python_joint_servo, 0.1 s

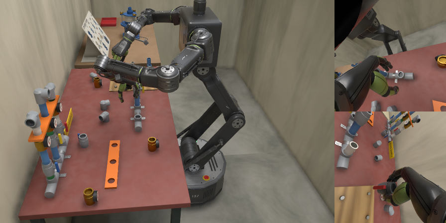R joints 72 47 -80 124 48 -64 18, 456 -99 960, 28 -17 -94, 55 83 1, 34, tips 15 22 124, 24 72 125, 7 71 125, -10 43 56, -22 42 51. L joints 77 56 -77 87 117 -109 -113, 395 301 972, -1 0 -100, 87 50 -1, 57, tips 15 -11 124, 24 -83 125, 6 -83 126, -10 -40 66, -21 -39 59. Torso joints 440. Base. Camera 351 1478 1702, -10 -82 -57, -99 10 2
right.servo_j([1.257, 0.826, -1.390, 2.166, 0.844, -1.116, 0.322])
right.gripper.move(0.034)
right.move_thumb(0.015, 0.022, 0.124)
right.move_index(0.024, 0.072, 0.125)
right.move_middle(0.007, 0.071, 0.125)
right.move_ring(-0.010, 0.043, 0.056)
right.move_little(-0.022, 0.042, 0.051)
left.servo_j([1.348, 0.979, -1.345, 1.527, 2.037, -1.901, -1.973])
left.gripper.move(0.057)
left.move_thumb(0.015, -0.011, 0.124)
left.move_index(0.024, -0.083, 0.125)
left.move_middle(0.006, -0.083, 0.126)
left.move_ring(-0.010, -0.040, 0.066)
left.move_little(-0.021, -0.039, 0.059)
torso.move(0.440)
base.move(0.000, 0.000, 0.000)

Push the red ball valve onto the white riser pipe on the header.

right.servo_j([1.269, 0.718, -1.418, 2.225, 0.794, -1.194, 0.437])
right.gripper.move(0.019)
right.move_thumb(0.016, 0.038, 0.120)
right.move_index(0.023, 0.064, 0.123)
right.move_middle(0.007, 0.064, 0.123)
right.move_ring(-0.011, 0.043, 0.056)
left.servo_j([1.345, 0.979, -1.346, 1.527, 2.036, -1.898, -1.976])
left.move_middle(0.006, -0.082, 0.126)
torso.move(0.442)
